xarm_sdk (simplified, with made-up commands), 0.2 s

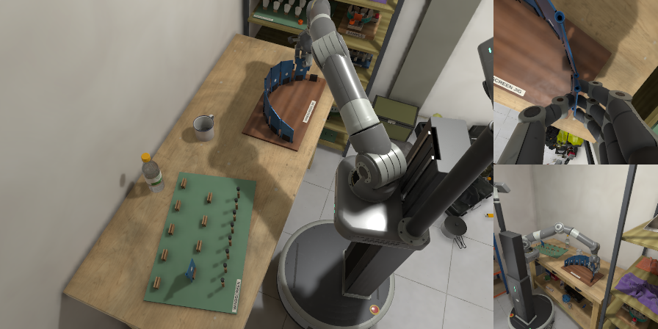R 312 -696 130, 9 -7 -99, 27 -96 9, 0, tips 0 -12 175, 30 8 177, 0 8 177, -30 7 178. Base. Camera 361 697 1338, 9 -55 -83, -99 -15 0
arm.set_servo_cartesian([311.7, -696.4, 130.2, 174.6, -3.8, 16.0])
arm.set_gripper_position(0)
arm.move_thumb(0.0, -12.3, 175.2)
arm.move_index(30.3, 7.6, 177.3)
arm.move_middle(0.0, 7.6, 177.4)
arm.move_ring(-30.3, 6.7, 177.6)
base.move(0.0, 0.0, 0.0)

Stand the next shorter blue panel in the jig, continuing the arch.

arm.set_servo_cartesian([320.8, -694.3, 125.0, 174.6, 0.3, 16.0])
arm.move_thumb(0.0, 2.6, 168.1)
arm.move_index(30.3, -0.1, 174.2)
arm.move_middle(0.0, 0.7, 174.7)
arm.move_ring(-30.3, -1.9, 173.9)
base.move(0.1, 0.0, 0.0)
